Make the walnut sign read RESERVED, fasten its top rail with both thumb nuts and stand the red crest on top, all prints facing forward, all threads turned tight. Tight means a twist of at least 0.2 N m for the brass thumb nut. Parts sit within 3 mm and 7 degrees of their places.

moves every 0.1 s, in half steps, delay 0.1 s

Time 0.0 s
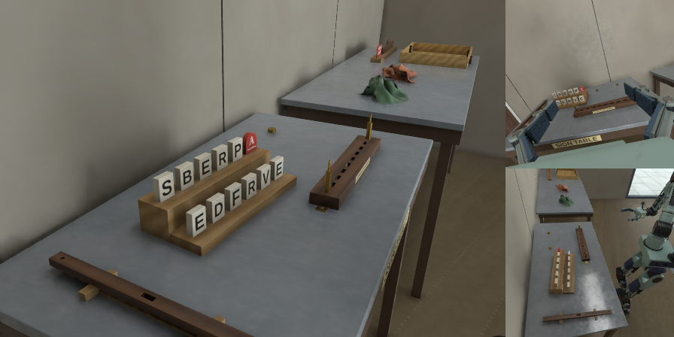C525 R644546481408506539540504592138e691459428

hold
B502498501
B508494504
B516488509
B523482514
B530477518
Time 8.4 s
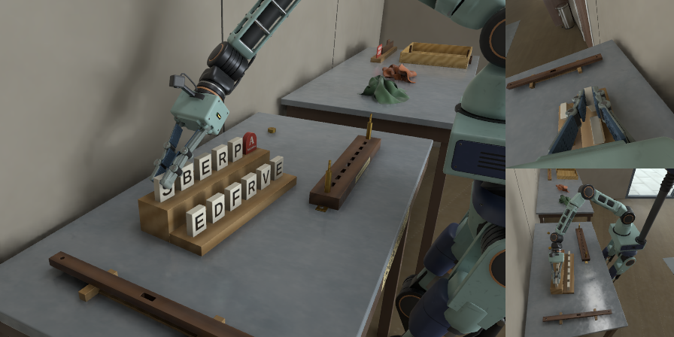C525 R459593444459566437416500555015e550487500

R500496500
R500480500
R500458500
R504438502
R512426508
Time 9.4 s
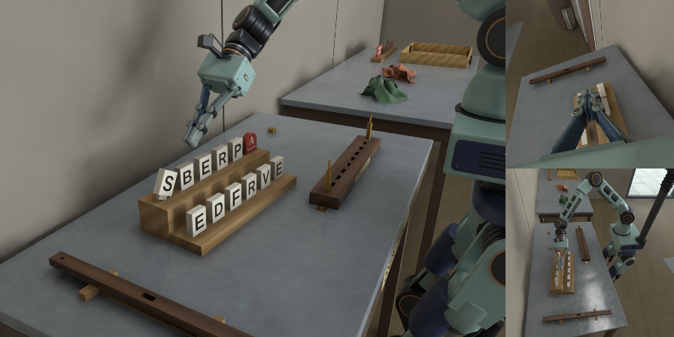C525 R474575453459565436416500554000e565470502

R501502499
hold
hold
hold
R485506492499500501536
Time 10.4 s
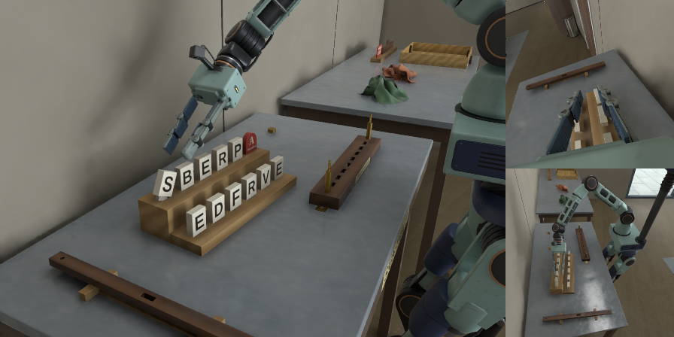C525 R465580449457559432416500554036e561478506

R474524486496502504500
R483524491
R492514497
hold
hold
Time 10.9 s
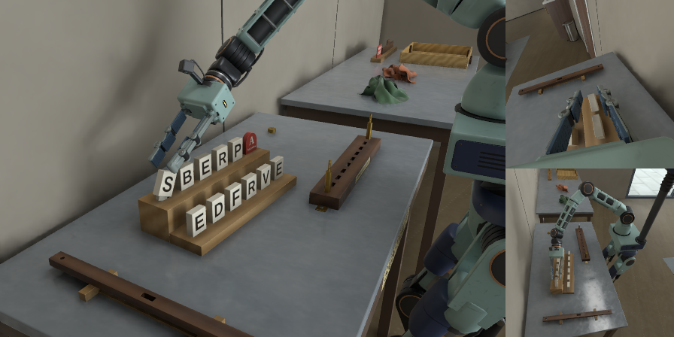C525 R460585447455557431416500554036e556486507

hold
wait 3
R501518501500498500494
R501536501
R500540500
R501530499
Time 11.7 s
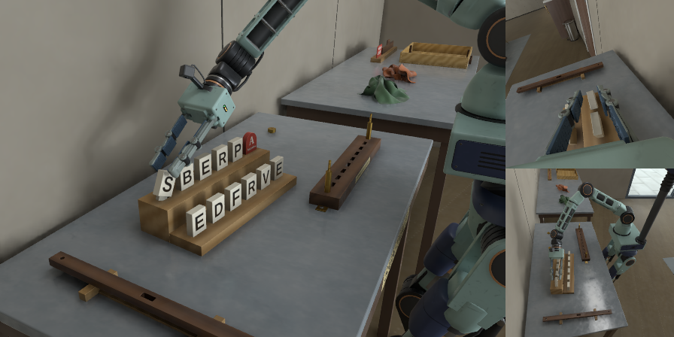C525 R460589447456557430416500554036e555489508

R501516499
R500504500500500500500
hold
R500500500500498500470
hold
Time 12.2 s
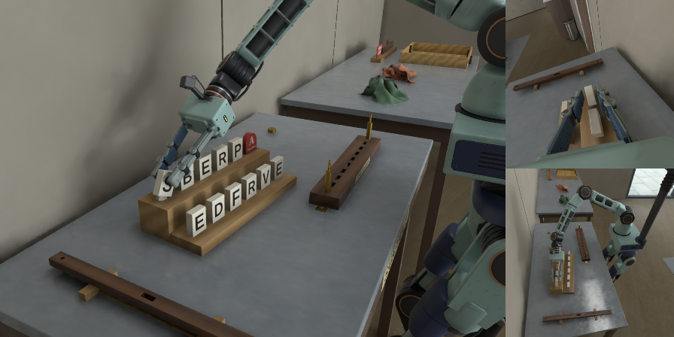C525 R460593447456556430416500554030e554492509

hold
hold
R500496500
R500480500
R501458501
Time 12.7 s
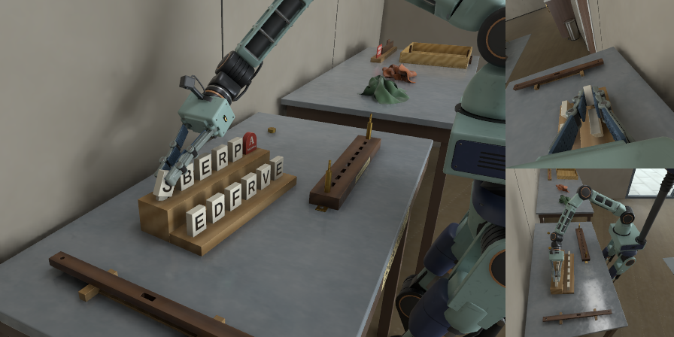C525 R460592447456556430415500553015e553492509

R511438506
R525430515501500499500
R554448532506498497500
R580474546509496495500
R593492553507496493500
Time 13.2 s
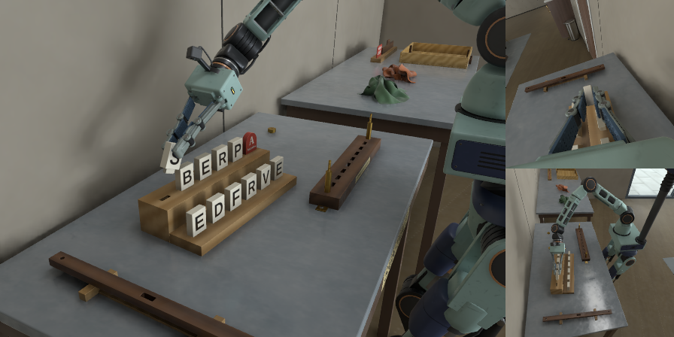C525 R467578450457559431415500553015e561478507

R594500555509496492500
R593504553510496493500
R594504552510496493500
R596504553509496492500
R594504555509494492500
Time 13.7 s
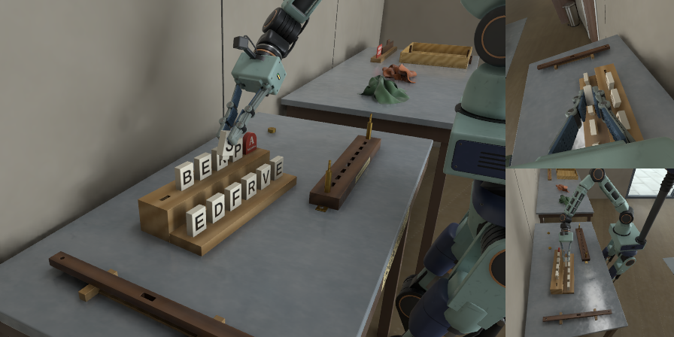C525 R492578465461567436414499551015e577465508

R593504553510494493500
R596504553512496492500
R597502555512496492500e550470489
R597502555510496493500
R595504556510496493500
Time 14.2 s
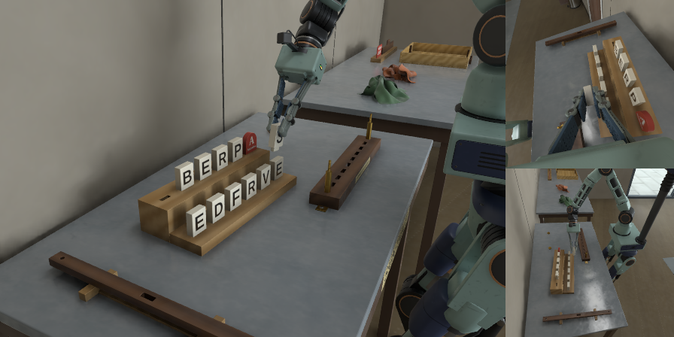C525 R518578480468575442413500549015e591455505

R594504555510494493500
R593504553510494493500
R594504552510496493500
R593510553512496492500
R586520549510496493500
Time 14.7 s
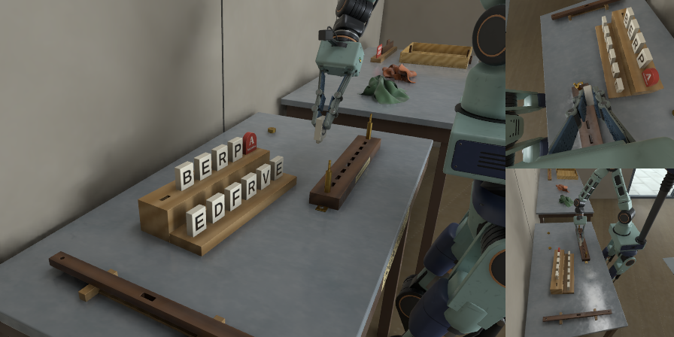C525 R543579495473582449411499546015e602449501

R565540538509496495500
R543558526506496495500
R519564512504498496500
R505560506
R500548500
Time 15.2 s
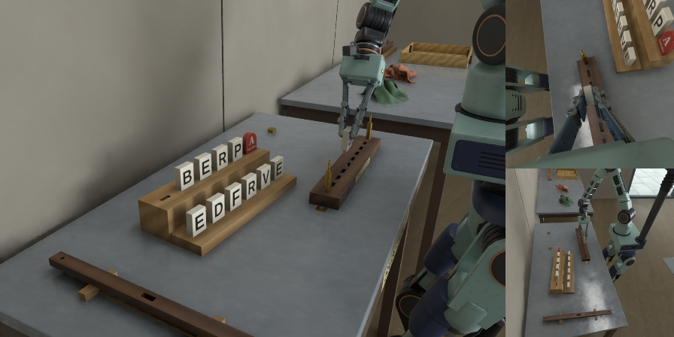C525 R558591504478586454410500544015e604453507

R500534500
R500518500
hold
hold
hold
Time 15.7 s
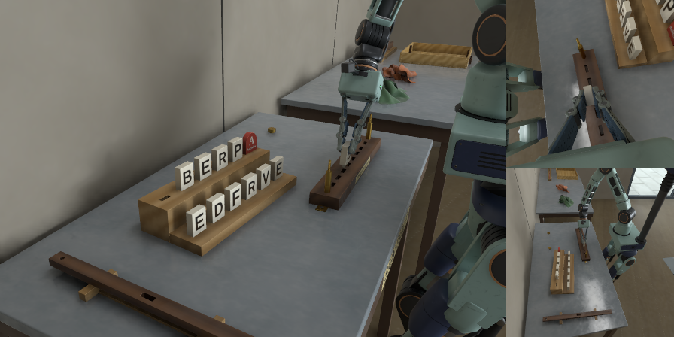C525 R558599504478586455410500544015e601458514

hold
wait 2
R497506500
R496514501500502497500
R497514500
R500512500
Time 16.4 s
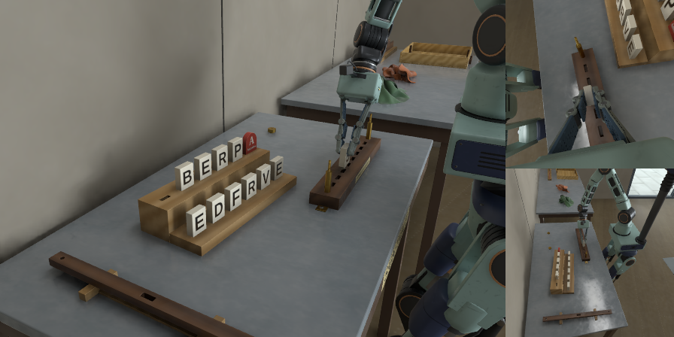C525 R558601504478587455410501545015e601459514

R500510500
R500508500
R500510500
R500512500
R501512501
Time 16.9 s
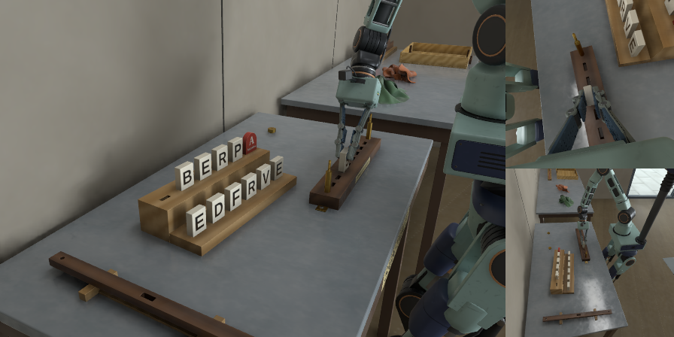C525 R558603504478587455411501545015e600461517

R501510501
hold
hold
R500506500501500499521
hold
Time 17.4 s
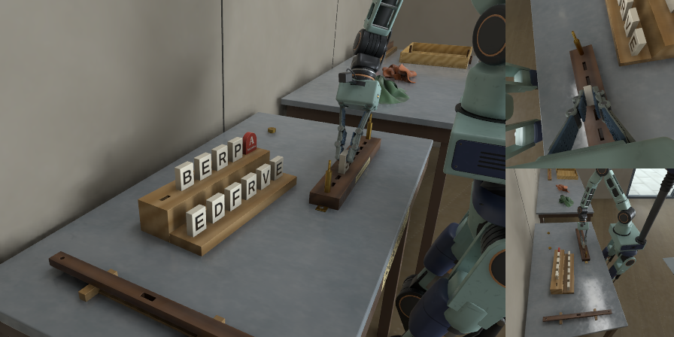C525 R558605504478586454411501545015e600462518

hold
hold
R500498500
hold
R500486500
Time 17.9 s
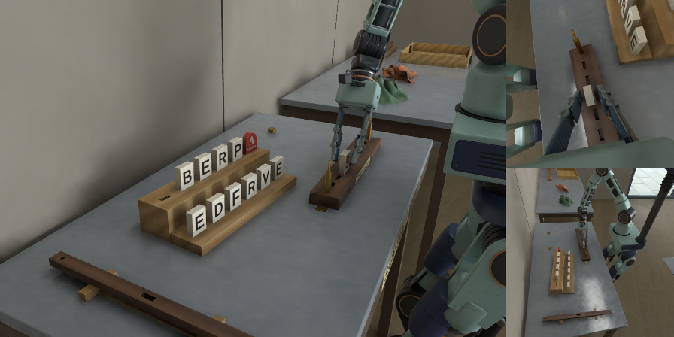C525 R558605504478587455411501545036e599463518

R499462499
R488442490
R469436472499502501500
R447448454496502501500e499472457
R430470442493502504500e487492480
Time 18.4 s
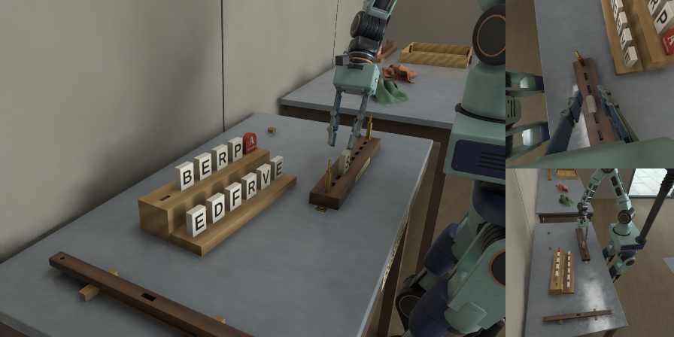C525 R553593500478586455411501546036e600455509

R419488433491502505500e473506498
R416498430490504507500
R418502432490504507500
R419504433490504507500
R419504430490504507500
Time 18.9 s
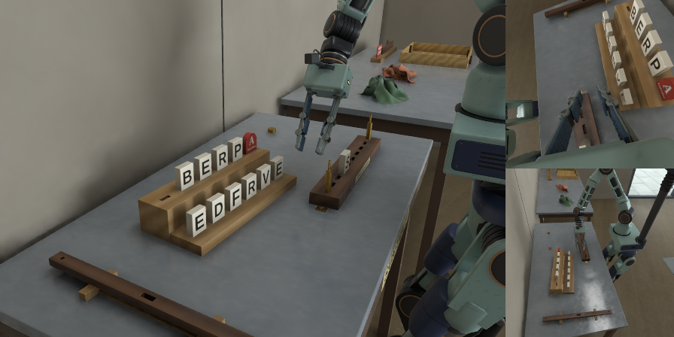C525 R532590481473581448412501547036e593456507

R418502432493504507500
R418502432493506507500
R416504430491506508500
R416504430491504508500
R418502432491504508500
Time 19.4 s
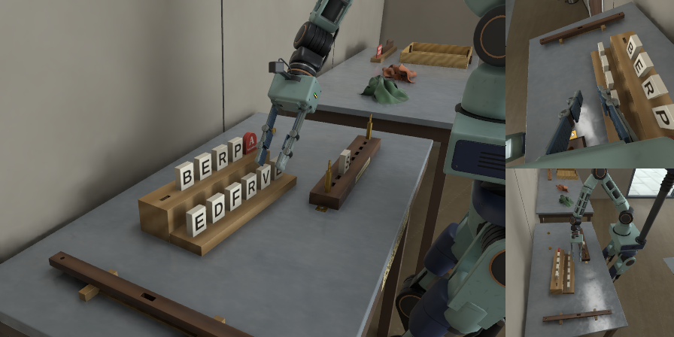C525 R509591461467575443414501551036e581463509

R418502432491504508500
R418504435493504507500
R422504436493504507500
R427504439493504507500
R436508448496504504500
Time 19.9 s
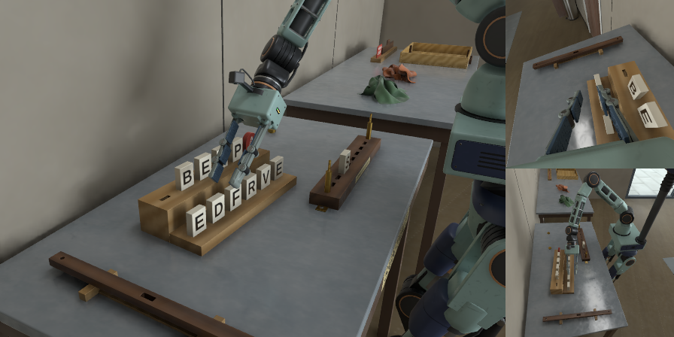C525 R487591442462569438415500553036e566474508

R444514457497504503500
R457522466
R474530481
R486528491
hold
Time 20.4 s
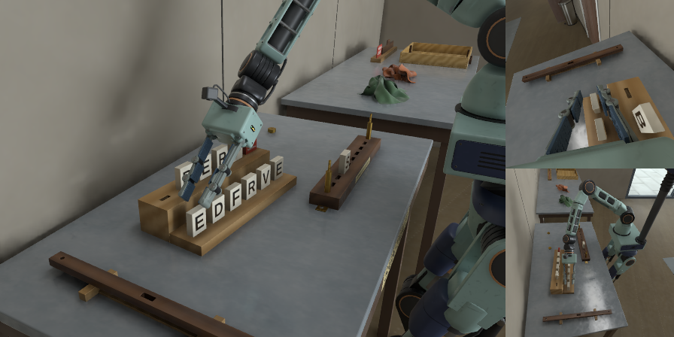C525 R476597433460567438416500554036e556483505

hold
R501500501
hold
hold
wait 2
R499518501500500500494
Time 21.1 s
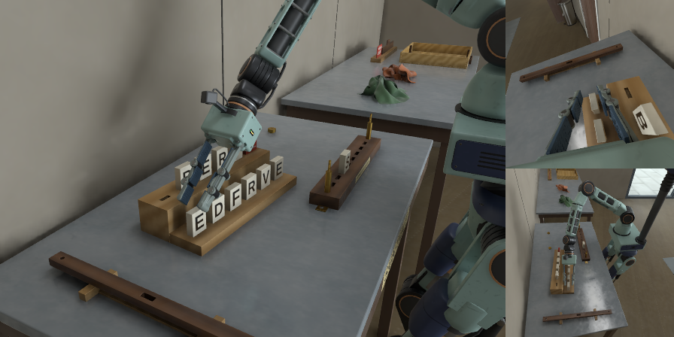C525 R476598433460567438416500554036e555485506

R500536503
R500538503499500501500
R500528503
R498516504
hold
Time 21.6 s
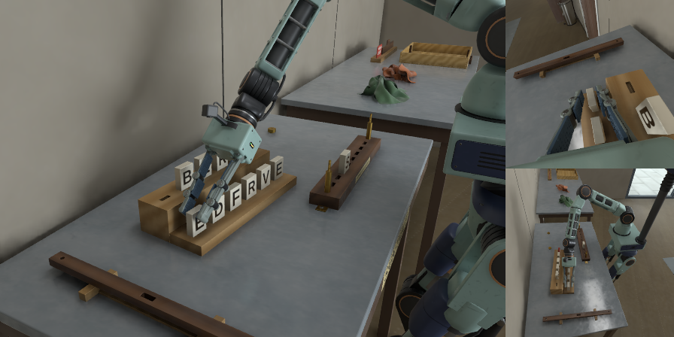C525 R476605433459566437416500554030e554493510

hold
R501500499500500500470
hold
hold
hold
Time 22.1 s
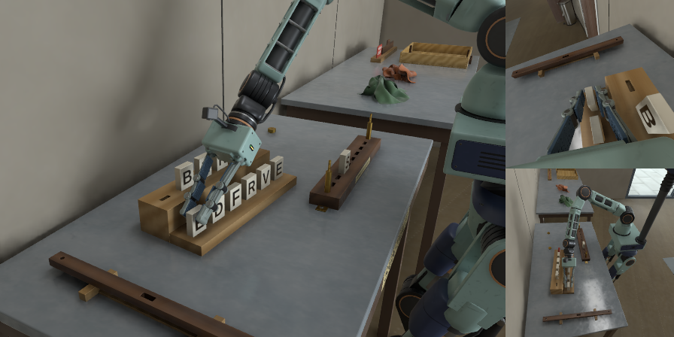C525 R475606433459566437416500554021e553494510

hold
hold
R500496500
R500480500
R500460500
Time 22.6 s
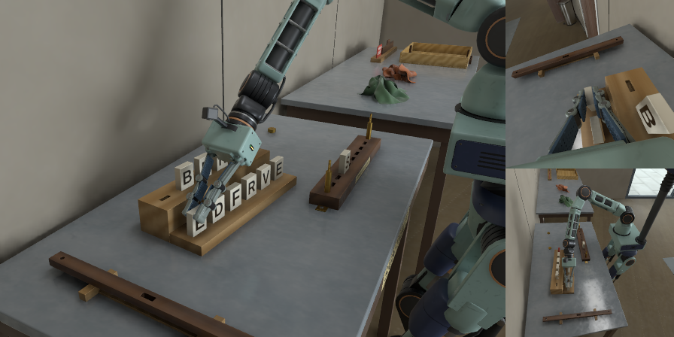C525 R475605433459566437416500554015e553494510

R500438500
R504426504
R529430522500498500500
R555448542500496500500
R571472557499496499500
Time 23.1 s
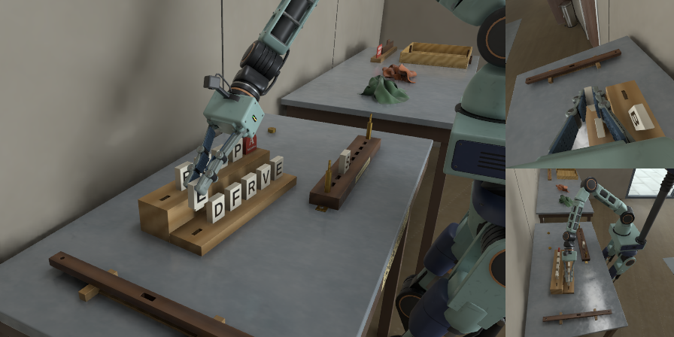C525 R478590435459567437416499554015e560478505

R578492561499494499500e559478538
R581502561e558486542
R582504563499496499500
R582504563499496499500
R582506563500494500500
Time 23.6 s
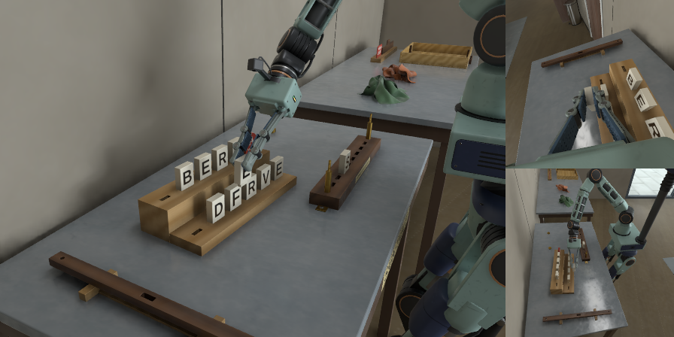C525 R499586452461566436414500551015e577470514

R582506563
R582504563500496497500
R582502563500494497500
R584504564
R582504563500496500500
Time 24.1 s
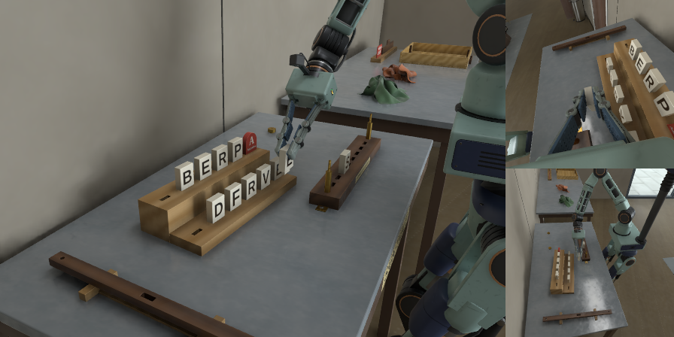C525 R522587469464567435412500548015e592465518

R582504563500494500500
R578506561
R577508560499496499500e541502511
R567516552499496499500e533510518
R558526545e522518523
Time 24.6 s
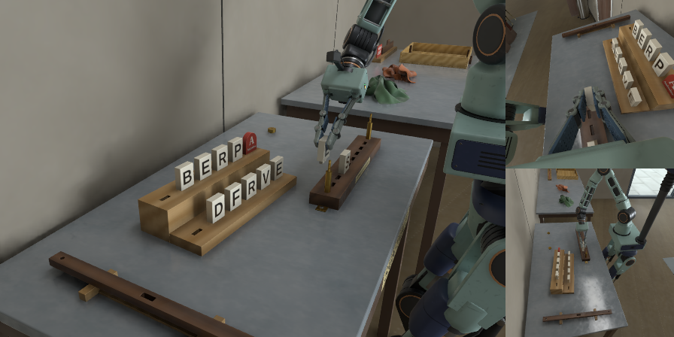C525 R544588486465566433411499545015e605463520

R537538528501498499500e510528529
R519546515501498499500
R507544507
R501534501
R499518499
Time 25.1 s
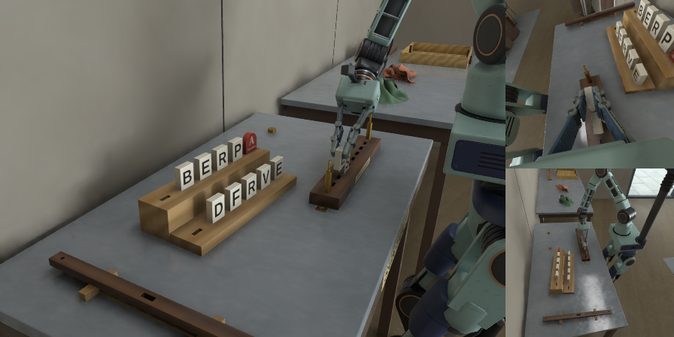C525 R553598493467566433410500544015e608471528

hold
hold
hold
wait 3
R501502504
R504504507499502499500
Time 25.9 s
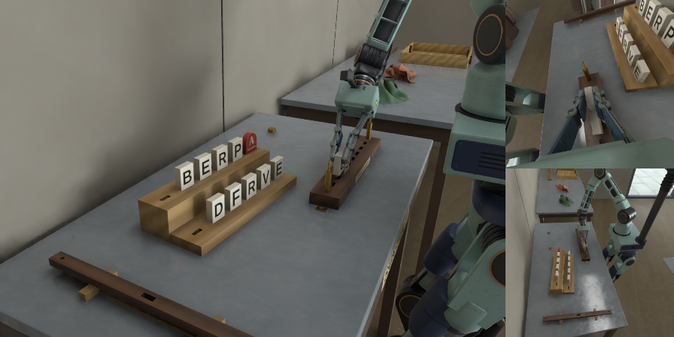C525 R553600493467566433410500544015e607472529

R503506506
R500508503
R500510500
R500512500
R501512501
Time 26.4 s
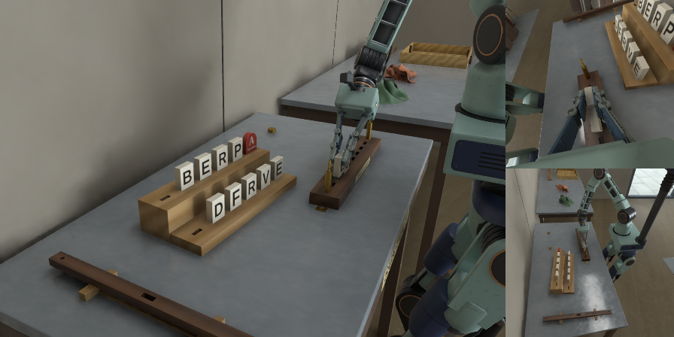C525 R553602494467566433411501545015e607474531

R501510501
R501506501
hold
hold
R500502500501500499521
hold
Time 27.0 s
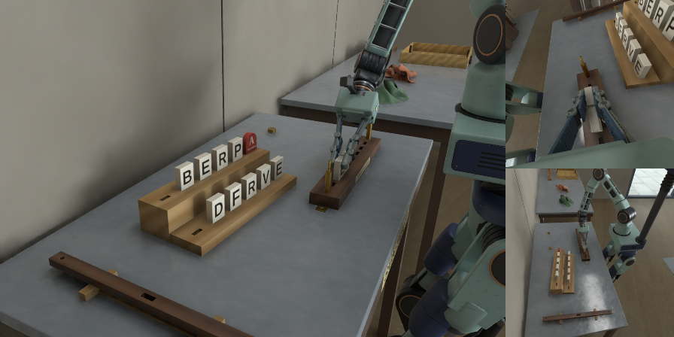C525 R553604494467566433411501545015e607476532

hold
hold
hold
hold
R499486501
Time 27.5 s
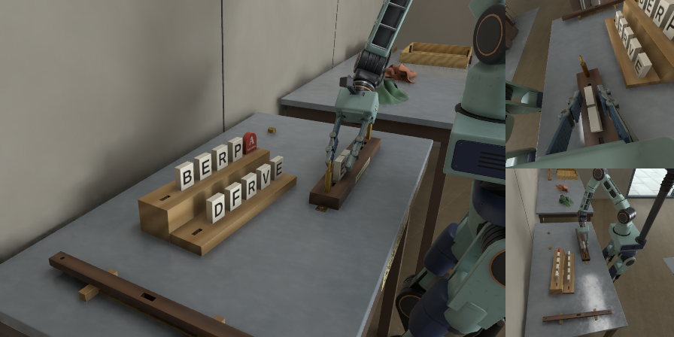C525 R553604494467567433411501545036e606476532

R497464500
R483446494
R459440489499502501500
R436448480
R416462474500504500500
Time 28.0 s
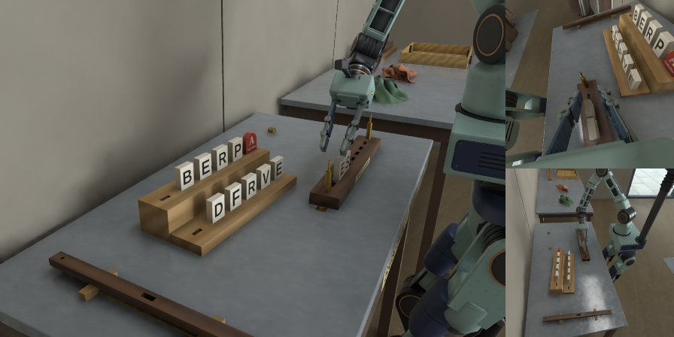C525 R547593493466566433411501546036e606468525

R405476471
R404486469501504501500
R405490471500506503500
R402488471500506503500
R403490472500506500500
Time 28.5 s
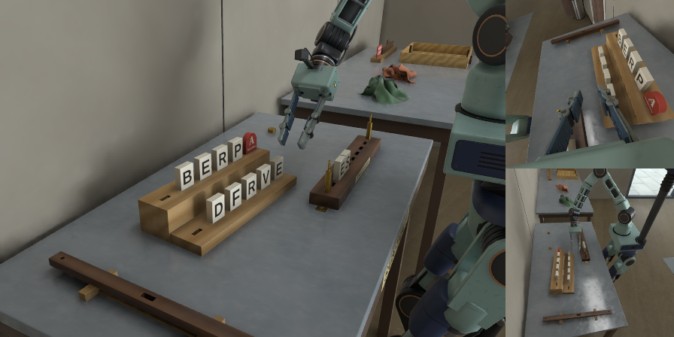C525 R521587484464567435413500549036e594466520

R405490471500506500500
R404488469500506503500e456516491
R405490471500506503500e456518491
R410492474501506501500e454518485
R417492476
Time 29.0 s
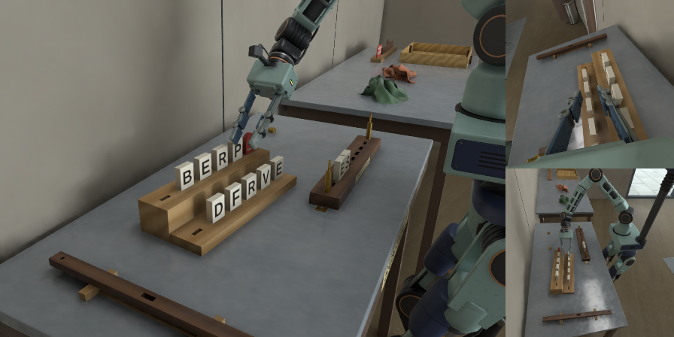C525 R495584476461566436415501552036e580470516

R427492477501504501500
R436498480
R448506485
R464514490
R478514493
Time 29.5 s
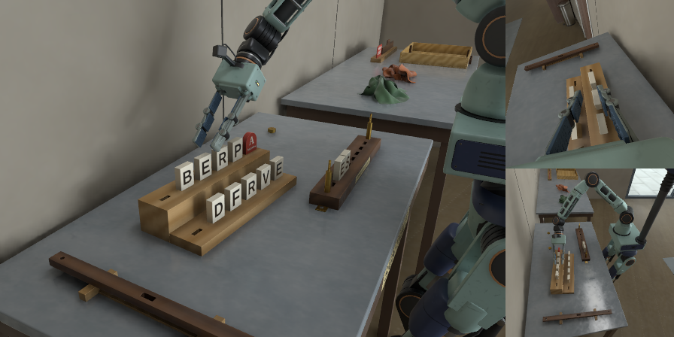C525 R477583470460567437416500554036e569474511

hold
hold
R501500501
R499500501
hold
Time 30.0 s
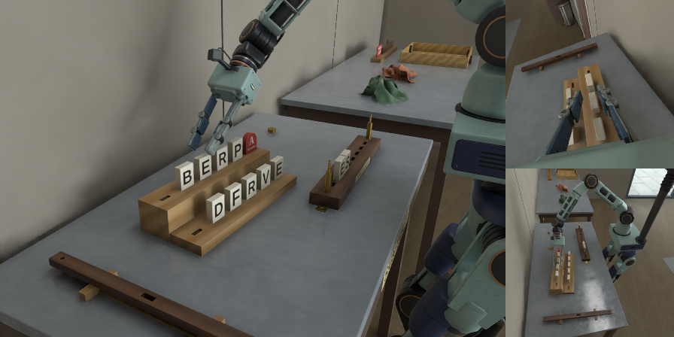C525 R475585469460567437416500554036e566477511

hold
hold
R500520500500500500494
R499536499
R496538498
R497530500
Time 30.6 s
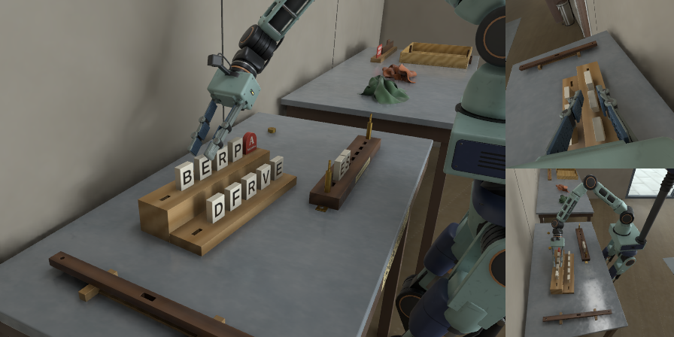C525 R475589469460567437416500554030e565480512

R500516500
R500504500
hold
R500500500500500500470
hold
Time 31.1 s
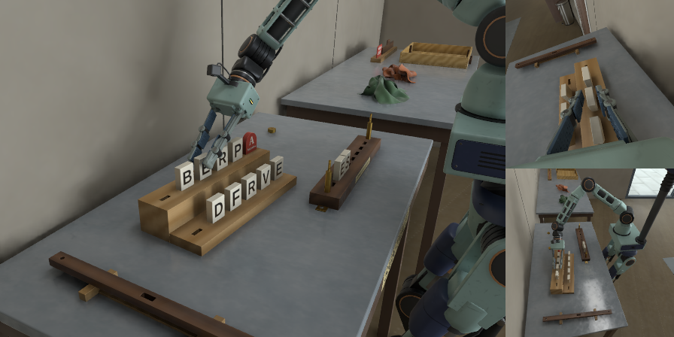C525 R475593469460567437416500554030e564483513

hold
hold
R500496500
R500478500
R501458501
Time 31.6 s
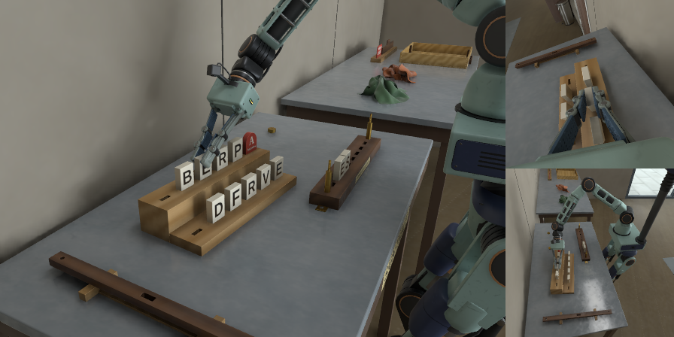C525 R475593469460567437416500554015e564482513

R510438505
R524430511
R553446528500498500500
R581472540
R593492548497496500500
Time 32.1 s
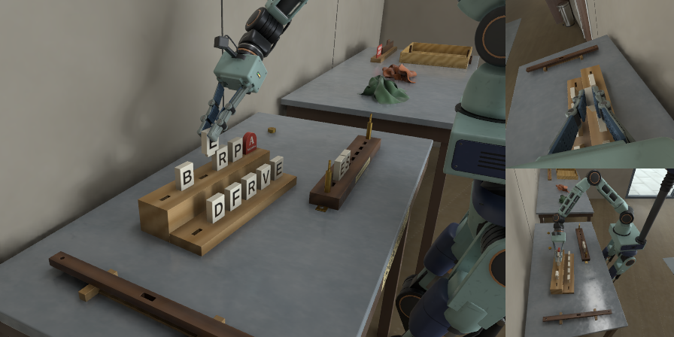C525 R481578472460567438416499554015e572470510

R597500549497494500500
R597504549499494499500
R599504548
R596504548499496499500e555486515
R597504549499494499500e552490515
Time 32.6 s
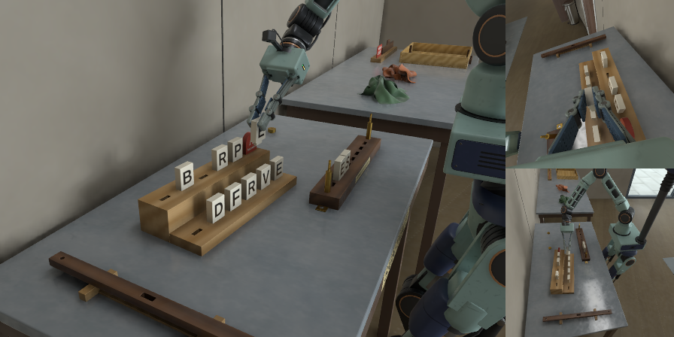C525 R507577486461566436414499552015e588463514

R599504551e551490510
R599504548500496497500e548490508
R600504549501494499500
R599504551500494500500
R597504549499496499500
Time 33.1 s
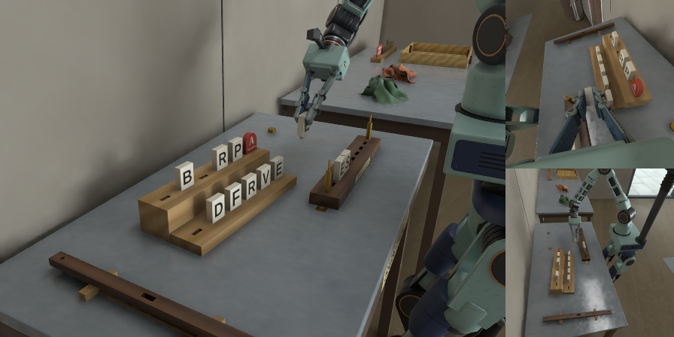C525 R534578499464567435413499549015e603460517

R597506549499496499500
R596514548499494499500
R586528543
R558550531501496499500
R531568515501496499500
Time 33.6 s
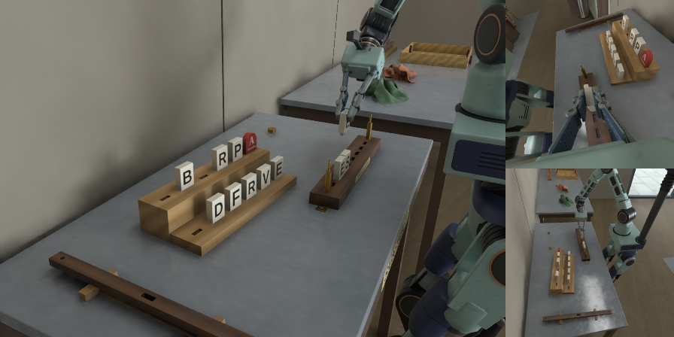C525 R559581512466566433411500546015e613462521

R511570506
R503562503
R500548500
R500536500
R500520500
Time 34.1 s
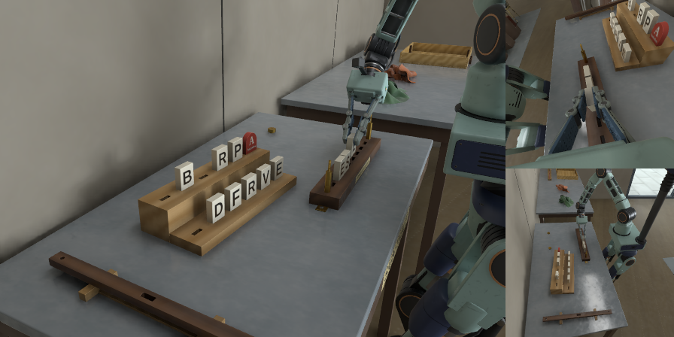C525 R563598515467566433410500544015e613473531

hold
hold
hold
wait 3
R497502497499502499500
R495506494500502497500
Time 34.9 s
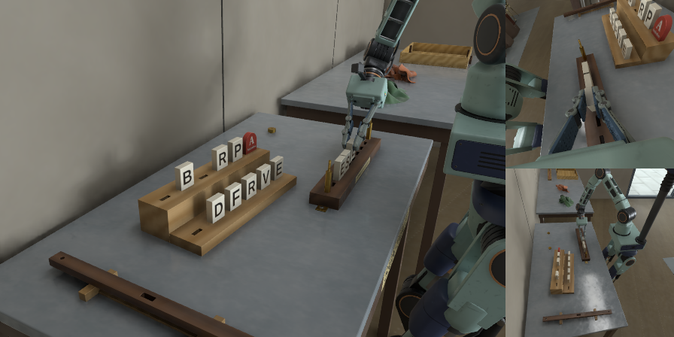C525 R563600515467567433410500544015e612475532

R496510496
R499512499
R500514500
R500514500
R500512500
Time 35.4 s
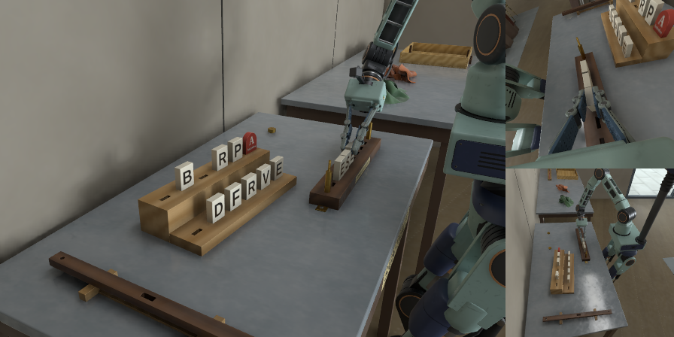C525 R562603514467567433411501545015e611477533

R500510500
hold
hold
R500508500500500500521
hold
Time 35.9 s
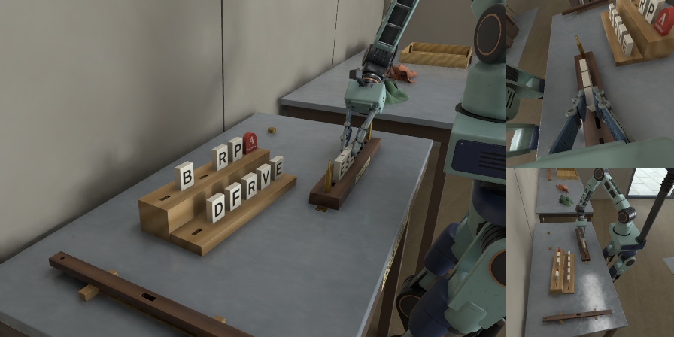C525 R562604514467567433411501545015e611478534

hold
hold
R500500500
hold
R500486500e507490493
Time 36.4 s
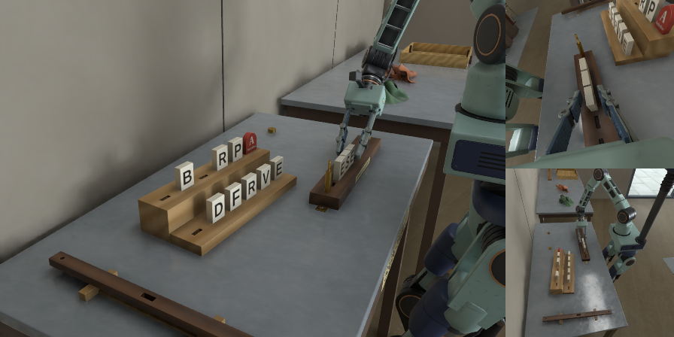C525 R562605514467567433411501545036e611478534

R497462500e509470481
R482444492e500458470
R457438483500502500500
R433448475
R415464467500504500500
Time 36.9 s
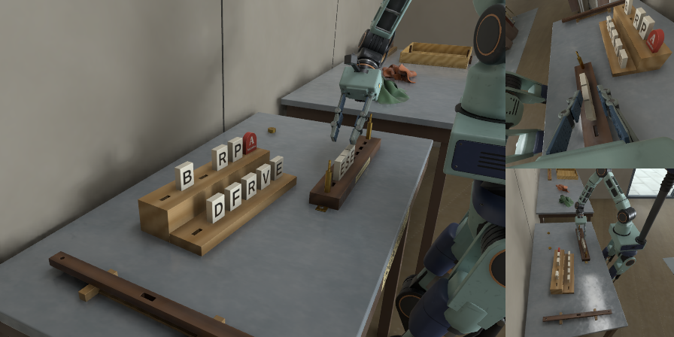C525 R556593511467567434411501546036e611470528

R407478464
R402484462499504501500
R400486462499506501500
R402488462500506503500
R404490464501506501500
